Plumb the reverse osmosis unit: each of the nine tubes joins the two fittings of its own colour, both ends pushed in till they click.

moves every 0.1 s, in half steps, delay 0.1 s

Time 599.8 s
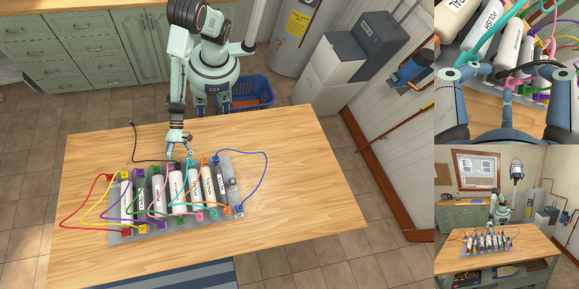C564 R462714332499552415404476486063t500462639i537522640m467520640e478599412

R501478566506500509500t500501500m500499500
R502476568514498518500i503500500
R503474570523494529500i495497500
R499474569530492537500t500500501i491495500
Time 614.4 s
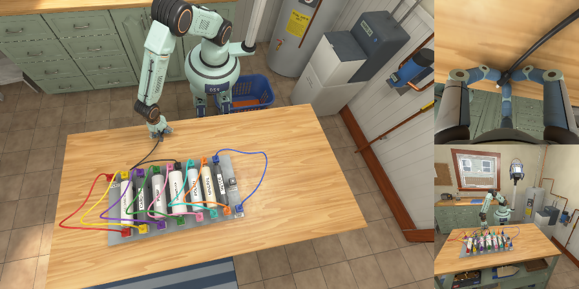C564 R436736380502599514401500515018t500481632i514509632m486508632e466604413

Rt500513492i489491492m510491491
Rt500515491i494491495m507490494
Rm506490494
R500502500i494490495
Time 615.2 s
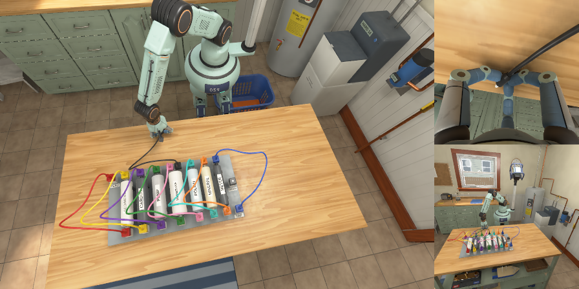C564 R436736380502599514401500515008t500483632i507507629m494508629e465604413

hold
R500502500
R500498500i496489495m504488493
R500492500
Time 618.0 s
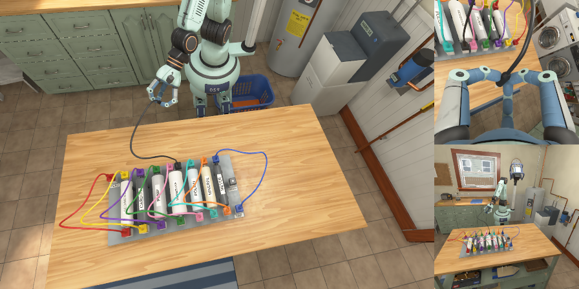C564 R448663370456559433414492550009t500482632i508506630m493507630e504567470

R585452429468496513500
R589460427470498513500
R589466427473500513500
R588472425478502513500
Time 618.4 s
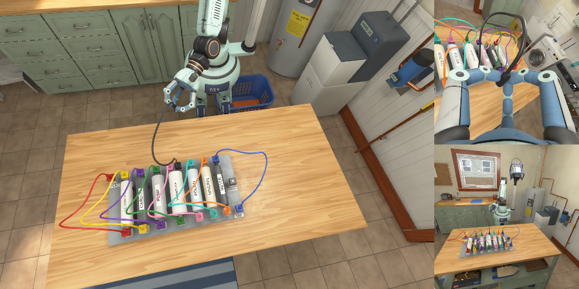C564 R466651355452537420413496550009t500482632i508506630m493507630e504567467

R592478423482506511500
R593488425488508506500
R595498429496508502500
R594506430500506500500
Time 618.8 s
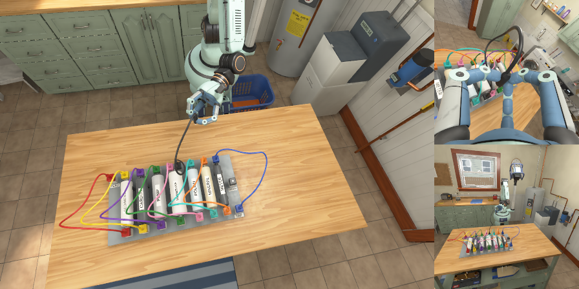C564 R486646340446523419416496554009t500482632i508506630m493507630e508570451

R590514432504506498500
R589524434504508498500
R589534434502508497500
R584544437502506497500
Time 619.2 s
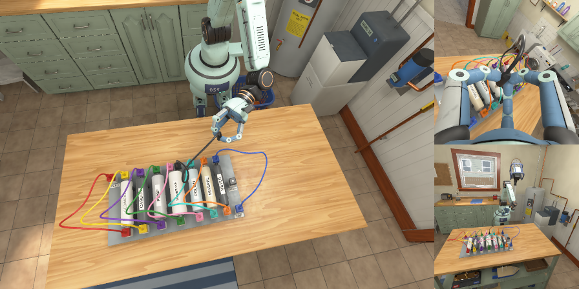C564 R506649326441525423420495560009t500482632i508506630m493507630e517578436

R568558448502504497500
R551570461501502498500i498489495m499487495
R530578473
R515584484500500500500
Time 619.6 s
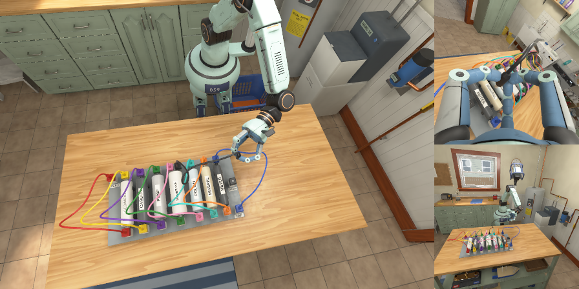C564 R521662315438528426423496563009t500482632i508506630m493507630e528590422

R502586491
R498586496
R495588496
R495586496
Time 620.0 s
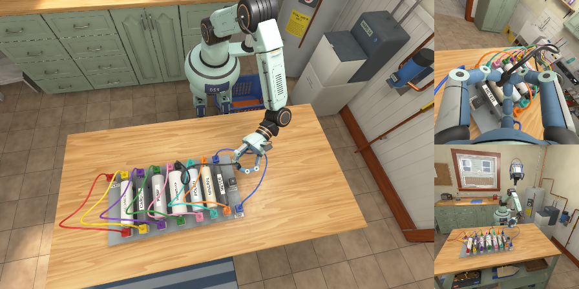C564 R522683312438528427423496563009t500482631i508506630m493507630e533604411

R498580496
R498574499
R500566500
R500560500
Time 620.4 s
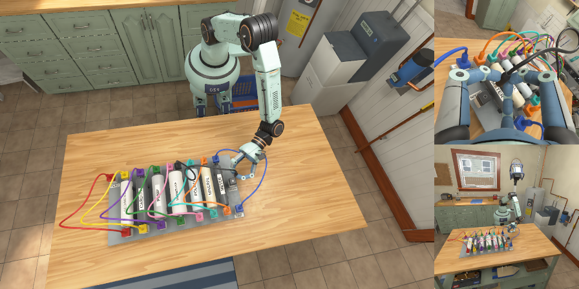C564 R522698311438528426423496563009t500482631i508506630m493507630e536612406

R500544500
R500526500
R500514500
R500508500
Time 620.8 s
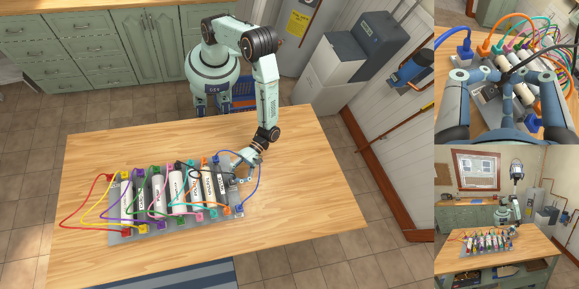C564 R522708311438528426423496563009t500482631i508506630m493507630e537619402

hold
R500502500
hold
hold
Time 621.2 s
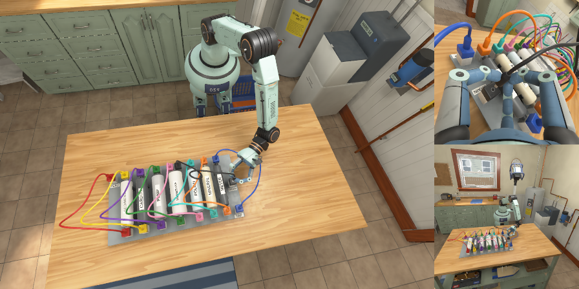C564 R522709311438528426423496563009t500482631i508506630m493507630e537620402

hold
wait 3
R502506501499500502500t500525477i490485488m507484489
R505512504496500502500t500527474i487483484m511482485
R503512502t500525477
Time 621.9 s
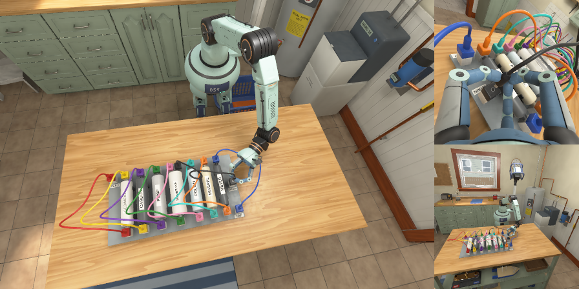C564 R522709311438528426423496563008t500483631i508506630m493507630e537620402

R502508501t500523480
R497508500t500522480i488481485m509480485
R497508498
R497508498
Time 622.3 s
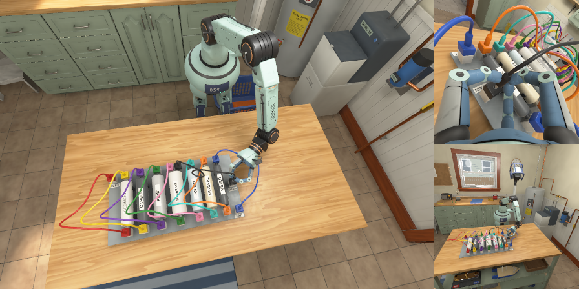C564 R522712312438526426423496563008t500484630i507507630m494507630e538623401

R498508499
R500508500
R502508501i489481485m508480486
R502508501
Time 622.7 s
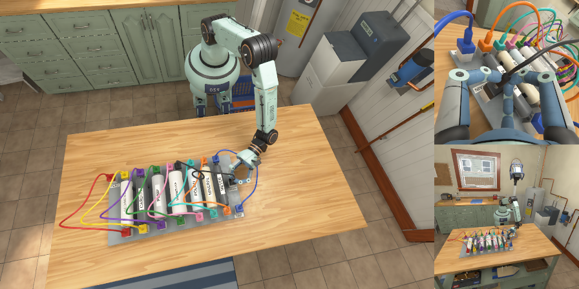C564 R522713311438526426423496563007t500483630i507507630m494507630e538624400

R502510501
hold
hold
hold
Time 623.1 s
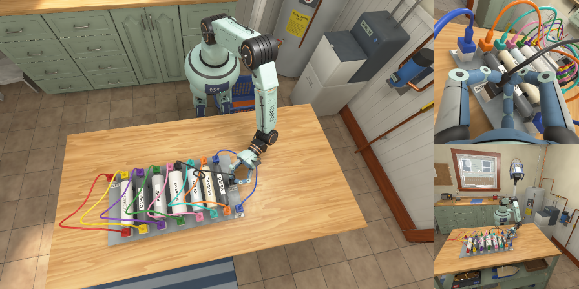C564 R522714311438526426423497563007t500483630i507506630m494507630e538625400

R500506500509500494500
R502506501517500487500
R502506501520500483500
R500506503520500483500
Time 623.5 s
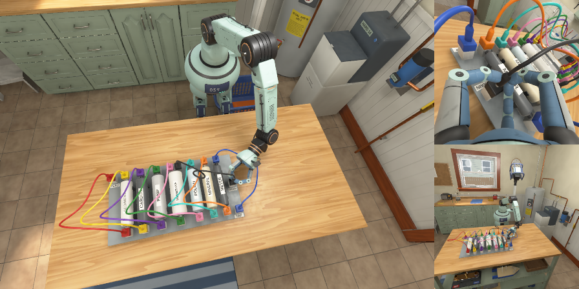C564 R522714311440533428422497563007t500483630i507506630m495507630e537622401

R500504503522500484500
R502504504522500484500
R503504502520500483500
R505506504520498483500m506480487
